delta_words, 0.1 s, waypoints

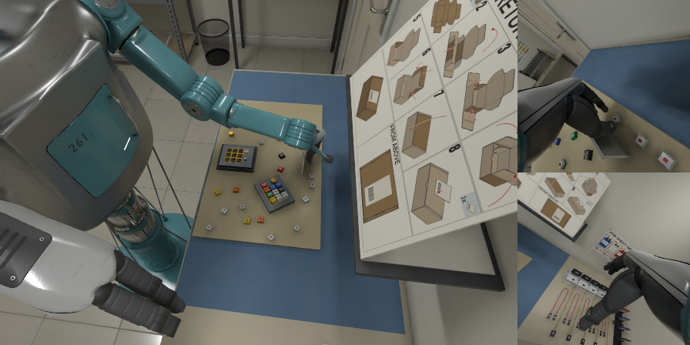R -142 289 69, 0 100 0, 95 0 -32, 96, tips 15 -12 123, 21 106 124, 4 106 125. L 144 771 587, 0 100 0, -46 0 -89, 12, tips 15 -27 124, 15 -66 125, 7 -44 74. Base. Camera 818, -3 83 56, 100 3 0

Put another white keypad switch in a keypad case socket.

R away 1 tipaway 0 L down 4 tipaway 0 open 1t500500500i500499500m500500500 B499500500
